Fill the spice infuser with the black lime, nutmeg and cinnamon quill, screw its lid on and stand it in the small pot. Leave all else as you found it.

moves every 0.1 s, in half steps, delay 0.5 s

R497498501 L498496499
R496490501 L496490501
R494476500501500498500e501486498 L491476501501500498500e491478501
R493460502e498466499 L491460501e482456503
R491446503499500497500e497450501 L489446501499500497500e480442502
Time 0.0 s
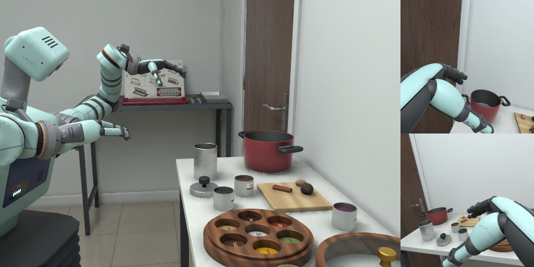C514 R451550434517546587595470498081t513490603i518589604m503590605e365549351 L478531552569553451431526432081t513510603i518411604m503411605e411559614

R493446502e499448504 L491446501e483440501
R498454499e496444505 L498454499e485444502
R501462498e494440506 L503462499e485448502
R500460500e494436506 L502460501e485446502
R500458500e493430508 L499458502e483444501
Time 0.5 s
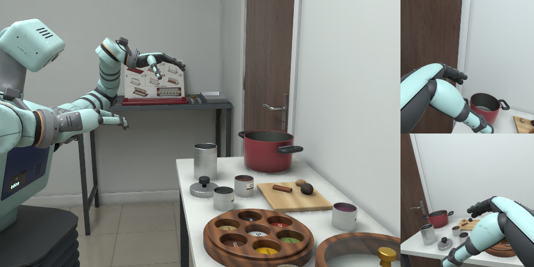C514 R450544435517546587595469498081t513490603i518589604m503590605e364545350 L477525552569553451432527432081t513510603i518411604m503411605e409554614

R500458500499500502500e492422512 L500458500e485444502
R501466498e491416516 L500466500501500503500e487448500
R503480499e490418520 L503480499e489460503
R503494499e496452511 L504494499
Re501488504
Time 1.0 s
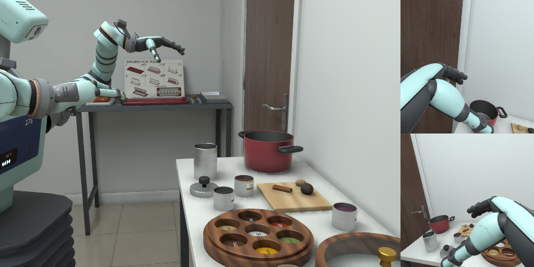C514 R450531435517546587595469498081t513490603i518589604m503590605e363530352 L477512552570552451432527432081t513510603i518411604m503411605e405538614

hold
R500496500
hold
L494496500
L497502497499504502500
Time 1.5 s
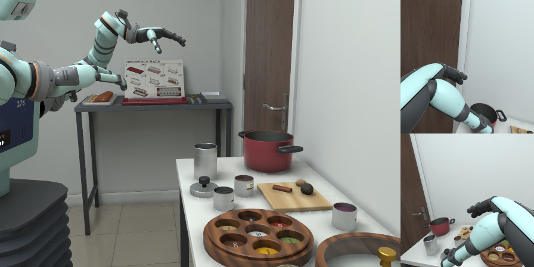C514 R450526434517547587595470498081t513490603i518589604m503590605e361511355 L478507552569553451432526432081t513510603i518411604m503411605e401527615

L505516491498508508500
L514536481496516511500e513518500
L520552471495524515500e519528500
L523564459491532520500e520530498
L521574446487540521500e524536497
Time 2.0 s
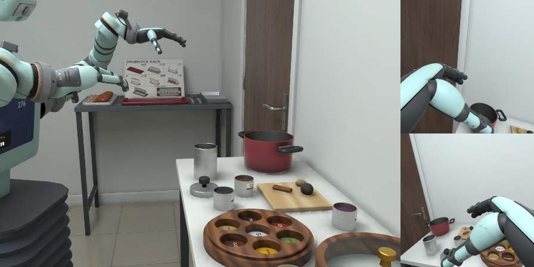C514 R451526434517547587595470498081t513490603i518589604m503590605e361511355 L478507552569553451431526432081t513510603i518411604m503411605e401527615

L517580432483544520500e531544495
L513580420479548519500e535544488
L508578408476552516500e542546486
L500572401474552511500e546544481
L492566399472548508500e550542476
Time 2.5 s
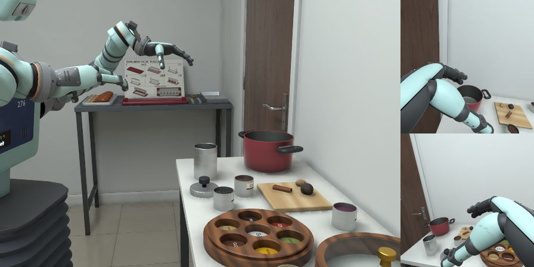C514 R451526434517547587595470498081t513490603i518589604m503590605e361511355 L483522543547559435415511448081t513510603i518411604m503411605e404532615

L487558402471542506500e549538471
L484554405472536504500e549532469
L481548414475530500500e545524470
L482542425477524499500e543520470
L482536438481518500500e536514472
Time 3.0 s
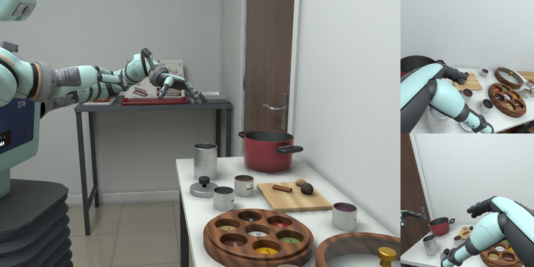C514 R451526434517547587595470498081t513490603i518589604m503590605e361511356 L484544518503546411401491492081t513510603i518411604m503411605e415544611

L484530451487512500500e531510476
L486522464492508499500e523506480
L490514478e514504488
R494496500 L494504492498502499500e509500492
Le503502497
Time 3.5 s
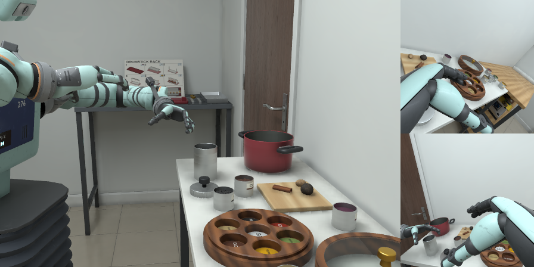C514 R451526434517547587595470498081t513490603i518589604m503590605e361511356 L479557494475524406403491524081t513510603i518411604m503411605e428552603

L497496501
hold
hold
hold
hold
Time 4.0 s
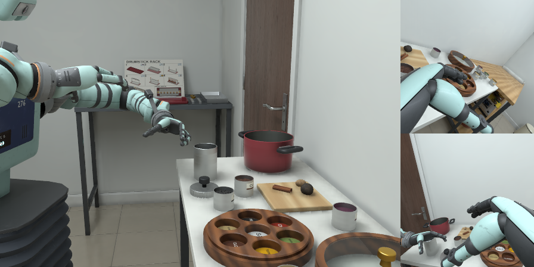C514 R451526434517547587595470498081t513490603i518589604m503590605e361511355 L477562487469519407405493530081t513510603i518411604m503411605e433553599

L496494499
hold
L496494501
hold
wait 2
R496496499504500501500
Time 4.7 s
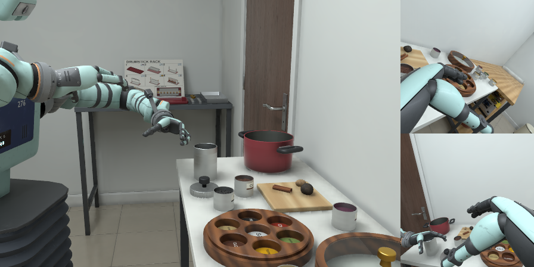C514 R451526434517547587595470498081t513490603i518589604m503590605e361511356 L477561487469519407405493530081t513510603i518411604m503411605e433553599

R499492497507502504500
R499486496514506509500
R502480492523510514500
R506474489532512518500
R509470484541514523500
R513464479550516528500
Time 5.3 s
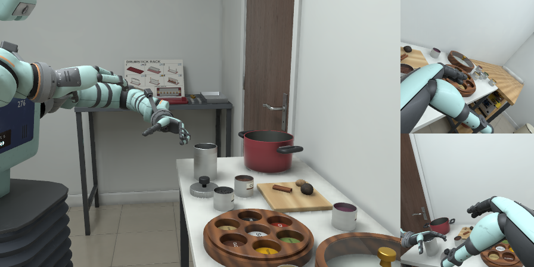C514 R451526434516546587595470498081t513490603i518589604m503590605e361511355 L477561487469519407405493530081t513510603i518411604m503411605e433552599

R517462474559518531500
R518460468567518534500
R520460462574518538500
R523460455582518540500
R524462449590516541500e502514492
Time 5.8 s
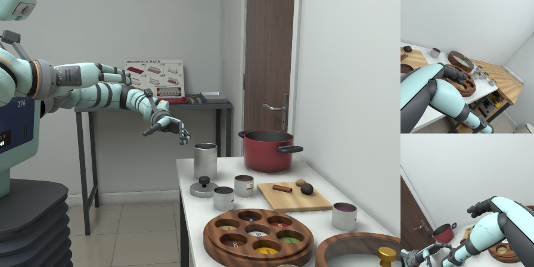C514 R454520432520525595598488483081t513490603i518589604m503590605e361512355 L477561487469519407405493530081t513510603i518411604m503411605e433552599

R524468443599514544500
R524474438605512546500
R527486435611512546500e508518494
R528494438616510545500e512514495
R526504439620508544500e512516495
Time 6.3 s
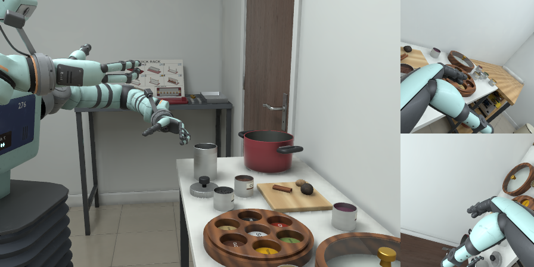C514 R461508422536471588589538476081t513490603i518589604m503590605e360517353 L477561487469519407405493530081t513510603i518411604m503411605e433553599

R524514443623506541500e514520494
R522524450626504540500e516520495
R521532460628504538500e522518496
R519536472627504536500e522516496
R516538482626504531500e523512499
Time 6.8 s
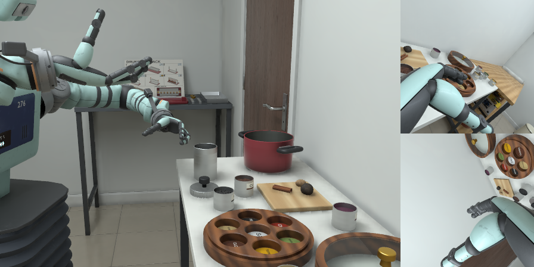C514 R471502403567431526563572529081t513490603i518589604m503590605e362521351 L477561487469519407405493530081t513510603i518411604m503411605e433552599

R515540492624506531500e525510500
R514538502621506530500e529510501
R511536512617508527500e529512501
R510530516614510525500e527512500
R510526520608510524500e529508503
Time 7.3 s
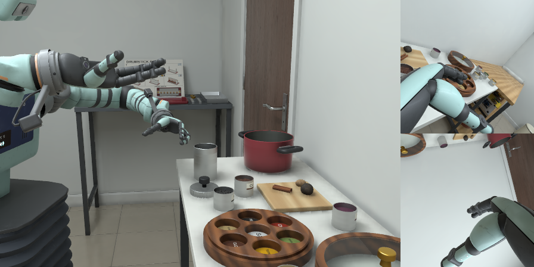C514 R479511388587476457547514587081t513490603i518589604m503590605e367527350 L477561487469519407405493530081t513510603i518411604m503411605e433552599

R509522524600512521500e529508503
R507520525592514521500e526506504
R507514523586516519500e525500506
R505510523578516518500e527504502
R504508520569516515500e524504503
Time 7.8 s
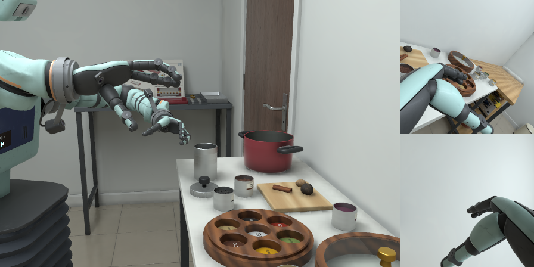C514 R483525389580550468559439552081t513490603i518589604m503590605e374529350 L477561487469519407405493530081t513510603i518411604m503411605e433552599

R505506518561516513500e523500505
R503504516553514512500e520500504
R502504513543512511500e518502504
R501502511535510509500e517502505
R501500509527508507500e513498504
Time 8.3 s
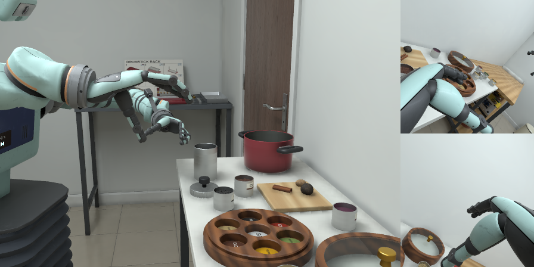C514 R485532397566574514575436483081t513490603i518589604m503590605e380530351 L477561487469519407405493530081t513510603i518411604m503411605e433552599

R500498506518506504500
R499500504510504503500
hold
R497496501
hold
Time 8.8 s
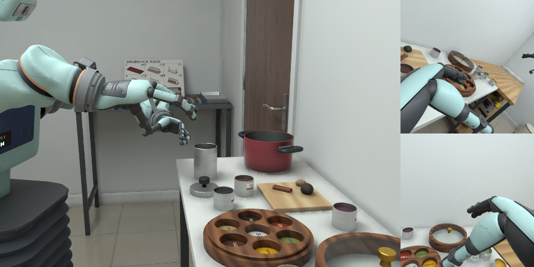C514 R487534402562568540576462448081t513490603i518589604m503590605e384530352 L477561487469519407405493530081t513510603i518411604m503411605e433552599

hold
hold
hold
R496496501
R496494501
hold
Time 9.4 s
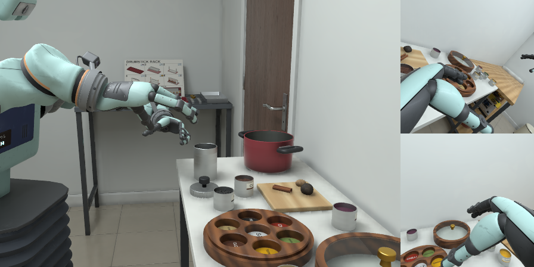C514 R487534403561566544575468442081t513490603i518589604m503590605e385530352 L477561487469519407405493530081t513510603i518411604m503411605e433552599

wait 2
B502503503
B509510510
B518520520
B526530530
B532538538
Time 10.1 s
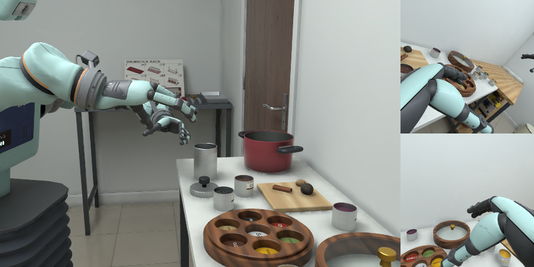C514 R487533403561566544575468442081t513490603i518589604m503590605e385529352 L477561487469519407405493530081t513510603i518411604m503411605e433552599

B537543543
B538546545
B537545544
B534540540
B528533533
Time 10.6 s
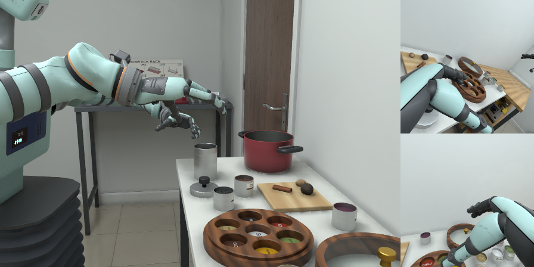C514 R503533420558565549579468448081t513490603i518589604m503590605e402530361 L486561503476519405403493523081t513510603i518411604m503411605e434553610

B521525525
B513514515
hold
hold
hold
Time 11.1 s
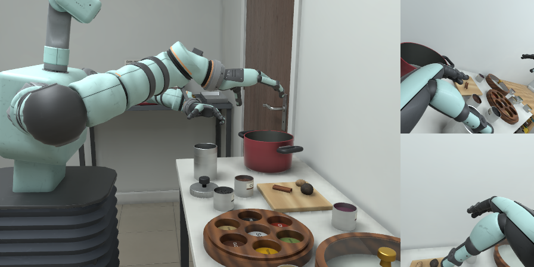C514 R535533468549566557587468462081t513490603i518589604m503590605e444529391 L505562547492518402400493507081t513510603i518411604m503411605e436552643

hold
hold
hold
hold
hold
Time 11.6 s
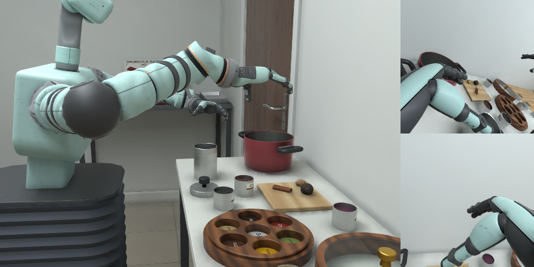C514 R540533477547566559588468465081t513490603i518589604m503590605e455529401 L507561556496519402400493503081t513510603i518411604m503411605e435552653

L495496496
hold
R502506501499502502500t500504501i500496501m500496500 L503502499500502500500
R510526503501506504500t500510501i500490501m500490500 L516514497501504498500
R515544505499510508500t500511501i500487501m500488500 L523534495501510498500
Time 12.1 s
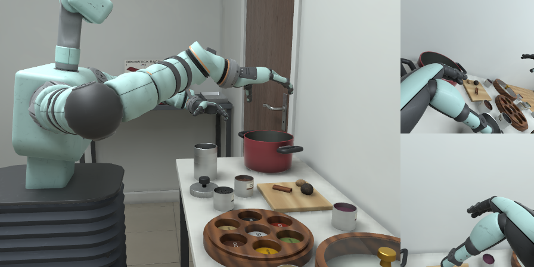C514 R541533478547566559588468465081t513490603i518589604m503590605e456529401 L508561556496519402400493503081t513510603i518411604m503411605e435552652

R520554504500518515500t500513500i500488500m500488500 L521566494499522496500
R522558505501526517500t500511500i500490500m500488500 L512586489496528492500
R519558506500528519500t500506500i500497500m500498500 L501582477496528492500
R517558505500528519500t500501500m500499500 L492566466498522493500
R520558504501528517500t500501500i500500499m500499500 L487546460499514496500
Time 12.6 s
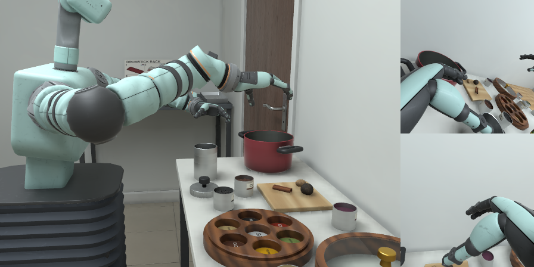C514 R542538478547567557588470462073t513496605i518581606m503583605e457531402 L510564555493519402400494506081t513510603i518411604m503411605e436556651

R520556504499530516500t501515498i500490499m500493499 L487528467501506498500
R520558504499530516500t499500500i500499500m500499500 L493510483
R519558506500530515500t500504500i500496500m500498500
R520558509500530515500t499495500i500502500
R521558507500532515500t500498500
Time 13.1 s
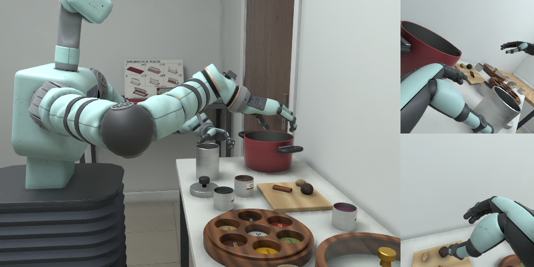C514 R548555479548575546580485442052t513507605i518572606m503573605e468539409 L511585549472517406404500528081t513510603i518411604m503411605e438584636

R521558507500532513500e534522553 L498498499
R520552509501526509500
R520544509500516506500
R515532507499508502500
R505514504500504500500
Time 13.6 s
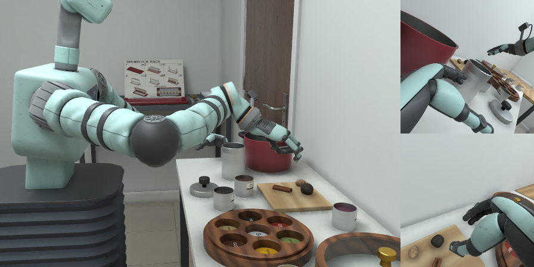C514 R555572480547582533561496421043t513512604i518567605m503569605e478547421 L510587546471518406405500530081t513510603i518411604m503411605e439587633

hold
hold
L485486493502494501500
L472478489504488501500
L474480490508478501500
